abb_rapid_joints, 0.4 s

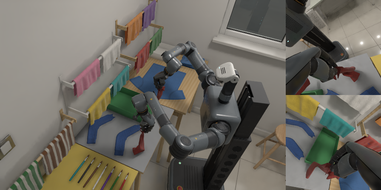R joints 98 78 -60 117 -87 107 -89, 422 -140 322, -16 9 -98, 83 -52 -18, 0, tips 16 44 121, 24 56 125, 6 56 124, -13 51 121. L joints 97 65 -77 108 127 -99 -115, 491 141 219, 30 0 -95, 95 1 30, 0, tips 19 -47 120, 25 -62 126, 6 -55 124, -13 -51 121. Torso joints 548. Base. Camera 465 1039 1346, 4 -73 -68, -99 -12 7
T_ROB_R: MoveAbsJ [97.5,78.0,-59.6,117.2,-87.1,107.3,-89.1], vmax, fine, tool0;
T_ROB_R: g_MoveTo 0.0;
T_ROB_R: Set_thumb [16.0,44.3,120.9];
T_ROB_R: Set_index [24.3,56.1,124.6];
T_ROB_R: Set_middle [5.6,56.1,124.0];
T_ROB_R: Set_ring [-12.9,50.6,120.9];
T_ROB_L: MoveAbsJ [97.5,65.1,-77.3,108.4,126.5,-98.5,-114.8], vmax, fine, tool0;
T_ROB_L: g_MoveTo 0.0;
T_ROB_L: Set_thumb [19.2,-47.3,120.2];
T_ROB_L: Set_index [24.8,-61.6,125.6];
T_ROB_L: Set_middle [5.6,-55.2,124.1];
T_ROB_L: Set_ring [-13.0,-51.4,120.8];
Set_torso [547.6];
Set_base [0.0,0.0,0.0];

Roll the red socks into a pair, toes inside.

T_ROB_R: Set_thumb [20.5,69.0,107.9];
T_ROB_R: Set_index [22.4,37.9,116.3];
T_ROB_R: Set_middle [5.6,47.1,119.8];
T_ROB_R: Set_ring [-13.0,50.5,120.9];
T_ROB_L: MoveAbsJ [96.5,64.7,-79.2,109.6,129.9,-92.7,-102.6], vmax, fine, tool0;
T_ROB_L: Set_thumb [21.1,-68.8,108.3];
T_ROB_L: Set_index [22.8,-39.6,116.6];
T_ROB_L: Set_middle [5.6,-47.8,120.0];
T_ROB_L: Set_ring [-13.1,-51.4,120.8];
